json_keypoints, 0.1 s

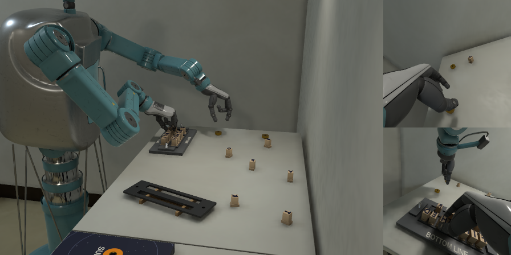R 399 117 46, 20 36 -91, 96 -25 11, 5, tips 15 32 124, 16 60 126, 7 45 62. L 598 137 81, 7 -25 -97, -97 -26 0, 19, tips 16 -23 124, 15 -71 126, 7 -43 74. Base. Camera 460 -1396 564, 1 95 -32, 100 -2 0
{"right": {"points": [374.2, 73.4, 155.2, 386.5, 120.1, 44.6, 410.7, 113.7, 47.4], "thumb": [15.4, 32.2, 124.0], "index": [15.5, 59.9, 125.6], "middle": [6.9, 45.1, 62.3]}, "left": {"points": [589.8, 167.3, 196.7, 579.1, 131.9, 80.9, 617.1, 142.1, 80.9], "thumb": [15.7, -22.8, 124.5], "index": [14.8, -71.2, 125.8], "middle": [6.5, -43.0, 74.2]}, "base": [0.0, 0.0, 0.000]}

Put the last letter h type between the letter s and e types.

{"right": {"points": [388.6, 84.8, 156.4, 392.5, 122.1, 41.9, 411.9, 117.2, 42.7], "thumb": [16.0, 44.8, 120.4], "index": [17.5, 48.0, 121.4], "middle": [6.8, 45.1, 62.1]}, "left": {"points": [589.7, 167.5, 197.0, 579.0, 132.1, 81.2, 617.0, 142.2, 81.3], "thumb": [15.6, -22.3, 124.5], "index": [14.7, -70.8, 125.8], "middle": [6.3, -43.1, 74.0]}}
